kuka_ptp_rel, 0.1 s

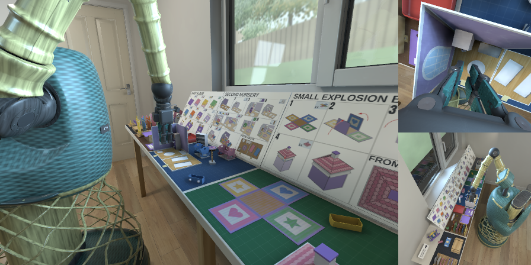R joints 145 -2 50 132 -43 -23 55, 397 144 73, -6 18 -98, 48 -86 -18, 16. Torso joints 441. Camera 567 -686 304, -2 97 -24, 100 1 -5

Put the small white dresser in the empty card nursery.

PTP_REL {A1 0.20, A2 0.56, A3 0.33, A4 0.02, A5 0.29, A6 -0.60, A7 -0.22}
